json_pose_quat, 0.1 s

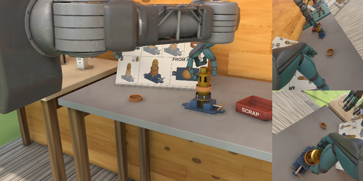R 651 -241 136, 4 -26 -97, -13 96 -26, 55, tips 15 12 124, 24 82 125, 7 82 125, -10 40 66. L 613 190 170, 0 -1 -100, -29 96 -1, 96, tips 15 12 123, 21 -106 124, 4 -106 125, -13 -107 122. Base. Camera -390 -657 483, 77 53 -34, 56 -83 -4
{"right": {"position": [0.651, -0.241, 0.136], "rotation": [0.014, -0.067, 0.989, -0.131], "gripper": 0.055, "thumb": [0.015, 0.012, 0.124], "index": [0.024, 0.082, 0.125], "middle": [0.007, 0.082, 0.125], "ring": [-0.010, 0.040, 0.066]}, "left": {"position": [0.613, 0.190, 0.170], "rotation": [0.000, 0.147, -0.989, 0.004], "gripper": 0.096, "thumb": [0.015, 0.012, 0.123], "index": [0.021, -0.106, 0.124], "middle": [0.004, -0.106, 0.125], "ring": [-0.013, -0.107, 0.122]}, "base": [0.000, 0.000, 0.000]}

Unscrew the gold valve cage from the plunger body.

{"right": {"position": [0.651, -0.241, 0.137], "rotation": [-0.018, 0.176, 0.976, -0.126], "thumb": [0.015, 0.011, 0.124], "middle": [0.006, 0.082, 0.125], "ring": [-0.010, 0.041, 0.066]}, "left": {"position": [0.614, 0.190, 0.170]}}
